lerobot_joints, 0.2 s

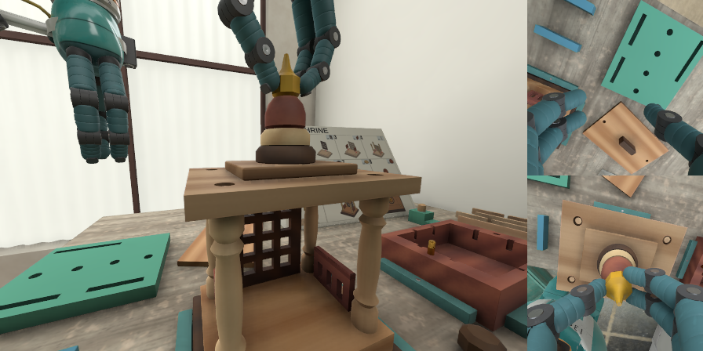R joints 154 57 -102 114 130 -77 140, 369 -55 264, 1 0 -100, 46 -89 1, 14, tips 0 -15 144, 12 15 145, -12 16 145. L joints 112 65 -67 110 -74 98 107, 447 148 203, 0 0 -100, 82 58 0, 55, tips 0 36 145, 12 -35 147, -12 -35 147. Torso joints 426. Base. Camera 193 -13 201, 98 -14 -14, -14 -99 0
{"right_j1.pos": 153.7, "right_j2.pos": 56.7, "right_j3.pos": -102.0, "right_j4.pos": 113.6, "right_j5.pos": 130.3, "right_j6.pos": -76.8, "right_j7.pos": 139.9, "right_grip.pos": 11, "right_thumb_x.pos": 0.0, "right_thumb_y.pos": -15.0, "right_thumb_z.pos": 143.8, "right_index_x.pos": 11.5, "right_index_y.pos": 15.3, "right_index_z.pos": 144.9, "right_middle_x.pos": -11.5, "right_middle_y.pos": 16.2, "right_middle_z.pos": 145.1, "left_j1.pos": 112.0, "left_j2.pos": 65.3, "left_j3.pos": -66.8, "left_j4.pos": 109.8, "left_j5.pos": -74.2, "left_j6.pos": 97.6, "left_j7.pos": 106.8, "left_grip.pos": 43, "left_thumb_x.pos": 0.0, "left_thumb_y.pos": 36.4, "left_thumb_z.pos": 145.4, "left_index_x.pos": 11.5, "left_index_y.pos": -35.2, "left_index_z.pos": 146.6, "left_middle_x.pos": -11.5, "left_middle_y.pos": -35.5, "left_middle_z.pos": 146.7, "t1.pos": 426.3, "forward.pos": 0.0, "left.pos": 0.0, "turn_left.pos": 0.0}

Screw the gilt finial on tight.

{"right_j1.pos": 153.4, "right_j2.pos": 56.4, "right_j3.pos": -102.8, "right_j4.pos": 114.1, "right_j5.pos": 130.1, "right_j6.pos": -76.0, "right_j7.pos": 141.8, "right_grip.pos": 0, "right_thumb_x.pos": 0.0, "right_thumb_y.pos": 12.2, "right_thumb_z.pos": 129.2, "right_index_x.pos": 11.5, "right_index_y.pos": -6.0, "right_index_z.pos": 136.0, "right_middle_x.pos": -11.5, "right_middle_y.pos": -5.6, "right_middle_z.pos": 136.2, "left_j1.pos": 112.1, "left_j2.pos": 65.3, "left_j3.pos": -66.8, "left_j4.pos": 109.7, "left_j5.pos": -74.2, "left_j6.pos": 97.7, "left_j7.pos": 106.7, "left_grip.pos": 44, "left_thumb_x.pos": 0.0, "left_thumb_y.pos": 36.8, "left_thumb_z.pos": 145.4, "left_index_x.pos": 11.5, "left_index_y.pos": -35.9, "left_index_z.pos": 146.7, "left_middle_x.pos": -11.5, "left_middle_y.pos": -35.8, "left_middle_z.pos": 146.7, "t1.pos": 425.8, "forward.pos": 0.0, "left.pos": 0.0, "turn_left.pos": 0.0}
